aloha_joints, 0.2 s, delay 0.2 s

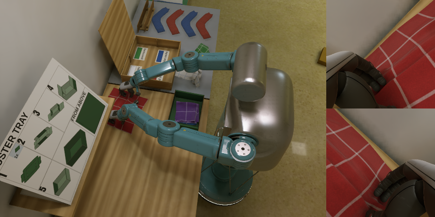R joints 79 10 -78 43 46 -51 43, 713 -131 15, -1 0 -100, 100 0 -1, 27, tips 15 26 124, 21 67 125, 4 68 125. L joints 92 -4 -124 34 83 -38 54, 708 59 15, -1 0 -100, -100 1 1, 40, tips 15 -19 124, 21 -74 125, 4 -74 125. Torso joints 252. Base. Camera 283 638 1256, 13 -50 -85, -97 -25 0
[1.613, -0.063, -2.169, 0.586, 1.450, -0.669, 0.947, 0.41, 0.015, -0.019, 0.124, 0.021, -0.074, 0.125, 0.004, -0.074, 0.125, 1.379, 0.181, -1.363, 0.747, 0.808, -0.890, 0.742, 0.28, 0.015, 0.026, 0.124, 0.021, 0.067, 0.125, 0.004, 0.068, 0.125, 0.252, 0.000, 0.000, 0.000]

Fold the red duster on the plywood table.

[1.632, 0.001, -2.124, 0.748, 1.297, -0.708, 1.085, 0.41, 0.015, -0.019, 0.124, 0.021, -0.074, 0.125, 0.005, -0.074, 0.125, 1.377, 0.175, -1.362, 0.733, 0.813, -0.887, 0.735, 0.29, 0.016, 0.026, 0.124, 0.021, 0.069, 0.126, 0.004, 0.068, 0.125, 0.252, 0.000, 0.000, 0.000]
